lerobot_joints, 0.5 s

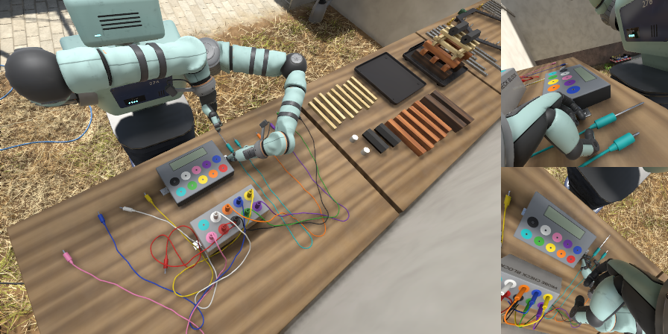R joints 150 26 -85 101 -107 85 94, 433 139 1037, 92 4 -40, -40 28 -87, 11, tips 14 23 90, 14 56 92, 5 36 62. L joints 84 83 -76 107 -61 82 112, 413 213 832, -55 -7 -83, -13 99 0, 10, tips 14 -23 91, 14 -55 91, 5 -36 62. Torso joints 121. Base. Camera 786 -38 1584, -35 33 -88, 47 87 14
{"right_j1.pos": 150.0, "right_j2.pos": 25.9, "right_j3.pos": -85.0, "right_j4.pos": 100.7, "right_j5.pos": -106.7, "right_j6.pos": 85.1, "right_j7.pos": 94.0, "right_grip.pos": 13, "right_thumb_x.pos": 14.3, "right_thumb_y.pos": 22.8, "right_thumb_z.pos": 90.3, "right_index_x.pos": 14.3, "right_index_y.pos": 56.2, "right_index_z.pos": 91.7, "right_middle_x.pos": 5.1, "right_middle_y.pos": 36.2, "right_middle_z.pos": 62.0, "left_j1.pos": 83.9, "left_j2.pos": 83.0, "left_j3.pos": -76.0, "left_j4.pos": 107.0, "left_j5.pos": -61.4, "left_j6.pos": 81.8, "left_j7.pos": 112.0, "left_grip.pos": 13, "left_thumb_x.pos": 14.1, "left_thumb_y.pos": -22.9, "left_thumb_z.pos": 90.6, "left_index_x.pos": 14.5, "left_index_y.pos": -55.1, "left_index_z.pos": 91.3, "left_middle_x.pos": 4.8, "left_middle_y.pos": -36.5, "left_middle_z.pos": 62.4, "t1.pos": 120.6, "forward.pos": 0.0, "left.pos": 0.0, "turn_left.pos": 0.0}

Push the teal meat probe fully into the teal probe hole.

{"right_j1.pos": 150.1, "right_j2.pos": 26.0, "right_j3.pos": -84.9, "right_j4.pos": 100.8, "right_j5.pos": -106.7, "right_j6.pos": 85.1, "right_j7.pos": 94.0, "right_grip.pos": 13, "right_thumb_x.pos": 14.5, "right_thumb_y.pos": 22.6, "right_thumb_z.pos": 90.6, "right_index_x.pos": 14.0, "right_index_y.pos": 56.0, "right_index_z.pos": 91.6, "right_middle_x.pos": 5.1, "right_middle_y.pos": 36.3, "right_middle_z.pos": 62.2, "left_j1.pos": 82.9, "left_j2.pos": 83.7, "left_j3.pos": -76.3, "left_j4.pos": 109.7, "left_j5.pos": -61.7, "left_j6.pos": 79.8, "left_j7.pos": 113.3, "left_grip.pos": 13, "left_thumb_x.pos": 14.2, "left_thumb_y.pos": -23.0, "left_thumb_z.pos": 90.6, "left_index_x.pos": 13.7, "left_index_y.pos": -56.5, "left_index_z.pos": 91.3, "left_middle_x.pos": 4.7, "left_middle_y.pos": -36.6, "left_middle_z.pos": 62.7, "t1.pos": 120.6, "forward.pos": 0.0, "left.pos": 0.0, "turn_left.pos": 0.0}
